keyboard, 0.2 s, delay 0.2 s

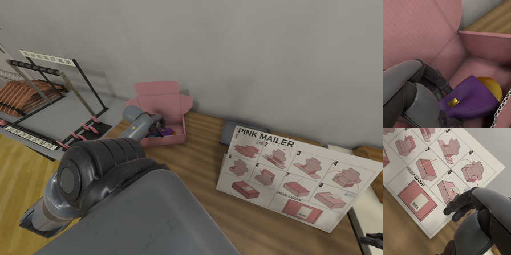R 471 467 -42, 1 98 18, 7 -18 98, 73, tips 17 2 123, 28 92 125, 6 91 125, -17 91 121. L -179 547 478, 4 100 -2, -27 -1 -96, 41, tips 16 -17 124, 26 -74 125, 6 -73 124, -15 -69 121. Base. Head 49 48. Camera 1383, 0 74 67, 100 0 0

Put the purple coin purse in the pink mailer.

L> f1 z13 thumb 0 10 0 index 1 -10 0 middle 0 -10 0 ring -1 -12 0
